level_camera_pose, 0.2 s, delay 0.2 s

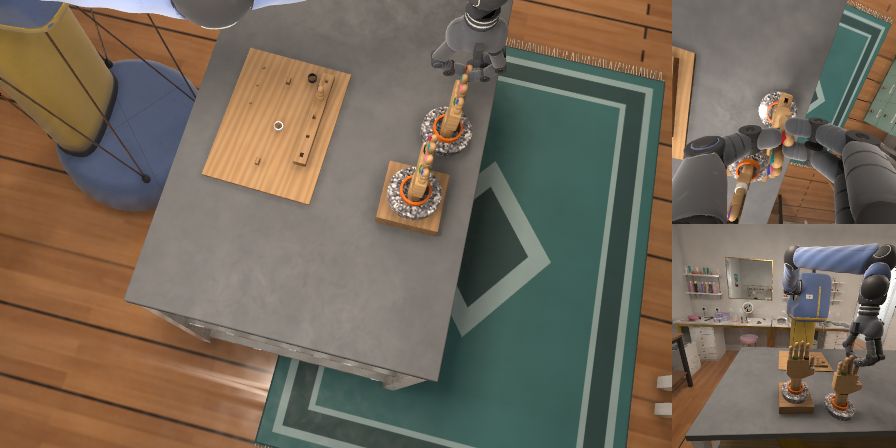R 282 1103 663, 7 100 -1, 100 -7 -3, 0, tips 0 -13 158, 15 10 160, -15 9 160. Base. Camera 2147, 1 96 29, 100 -1 0
R570776416507600499600493497000t500500500i500500500m500500500 B500500500

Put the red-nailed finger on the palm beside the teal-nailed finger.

R570777416507600499600493497000t500500499i500499500m500499500
